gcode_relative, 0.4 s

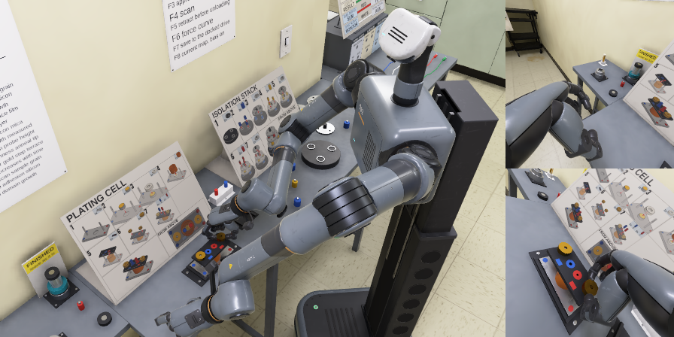R 527 20 60, 0 2 -100, 96 -27 0, 11, tips 16 27 108, 25 63 109, 6 45 63, -14 43 56. L 637 309 130, 24 -60 -77, -86 -49 12, 23, tips 17 -19 108, 26 -73 109, 6 -44 75, -13 -41 67. Base. Camera 505 948 1167, -6 -74 -67, -100 8 0

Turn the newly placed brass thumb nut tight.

T1 G91 G1 X-2.4 Y1.2 Z0.5 A-0.2 B-0.4 C-33.2 S0.0
T2 G91 G1 X0.0 Y0.0 Z0.0 A0.0 B0.0 C0.0 S23.1
